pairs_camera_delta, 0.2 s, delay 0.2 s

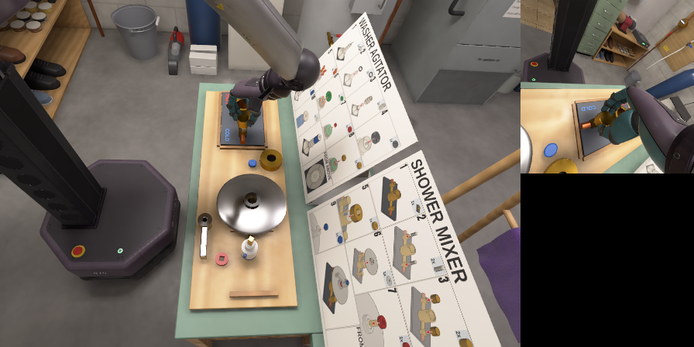R -42 -141 768, -9 53 84, -79 -56 27, 23, tips 15 29 124, 24 67 125, 6 66 125, -10 43 56, -22 42 51. Base. Camera 668, 9 -53 -84

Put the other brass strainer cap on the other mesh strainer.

position x=-1 y=+8 z=+11 grip=-15 thumb thumb_x=+1 thumb_y=+17 thumb_z=-5 index index_x=-1 index_y=-9 index_z=-2 middle middle_x=+0 middle_y=-7 middle_z=-3 ring ring_x=+0 ring_y=+0 ring_z=+0 little little_x=+1 little_y=-1 little_z=+1 | base forward=+0 left=+0 turn_left=+0.0
